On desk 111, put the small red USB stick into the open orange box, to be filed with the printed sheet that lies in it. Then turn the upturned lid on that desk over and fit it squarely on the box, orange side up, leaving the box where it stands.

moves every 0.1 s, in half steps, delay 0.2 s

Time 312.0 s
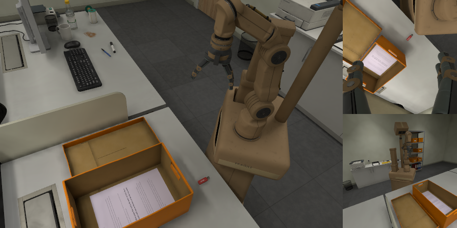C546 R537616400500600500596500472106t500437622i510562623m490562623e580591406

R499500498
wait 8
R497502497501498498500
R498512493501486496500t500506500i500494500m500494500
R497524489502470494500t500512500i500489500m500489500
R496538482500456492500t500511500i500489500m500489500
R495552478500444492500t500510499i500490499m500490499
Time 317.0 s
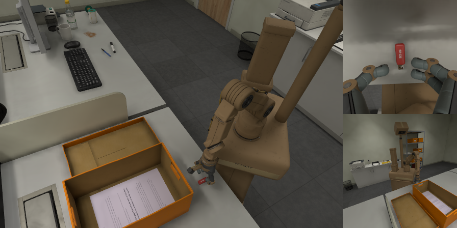C546 R545723372500600500452500588029t500478609i510522609m490522609e552614378

R502524501498500501500
R500514500
R500506500
hold
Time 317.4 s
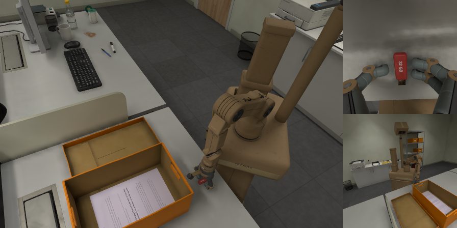C546 R546733373500600500452500588029t500478609i510522609m490522609e548623374

hold
Rt500504500i500495500m500495500
R500500500
Ri500495500
Rt500503500i500495500m500495500
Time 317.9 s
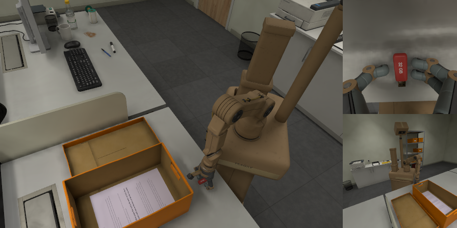C546 R546733373500600499452500588025t500480608i510519609m490519609e548623374

Ri500495500m500495500
Rt500503500i500495500m500495500
Rt500503500i500495500m500495500
Rt500500499i500499500m500499500
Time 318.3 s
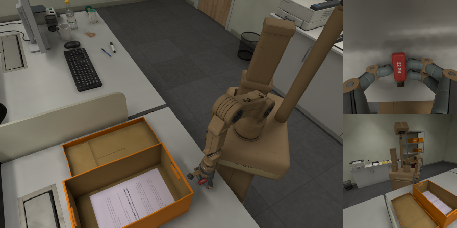C546 R546733373500600499453500588017t500483608i510514609m490515609e548623374

Rt500501498i500499499m500499499
Rt500503497i500498498m500498498
R499494498t500505498i500497498m500497498
R498486499t500504499i500497499m500497499
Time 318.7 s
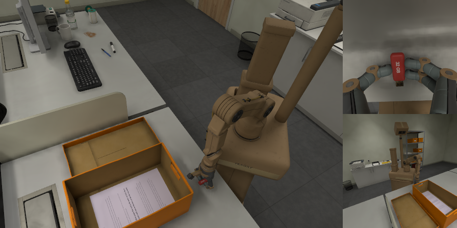C546 R546733373500600499453500588015t500483608i510513609m490513609e548623374

R498482499
R498478499
R500470500
R500466500
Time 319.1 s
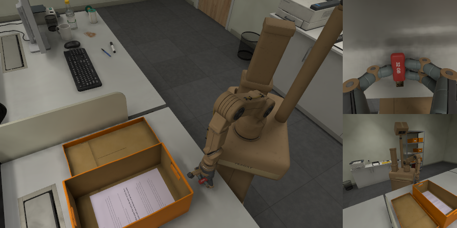C546 R546731373500600499452500588014t500484608i510512609m490513609e549621375

R500478500
hold
hold
R498474499
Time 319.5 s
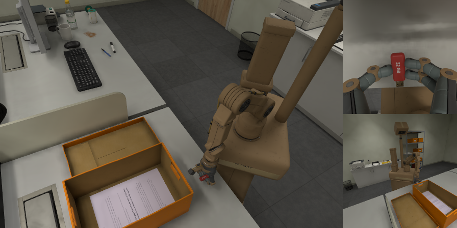C546 R546724373500600499453500588014t500484608i510512609m490513609e551615377

R496444499
R485424494500496500500
R468414488499492502500
R451414481497488503500
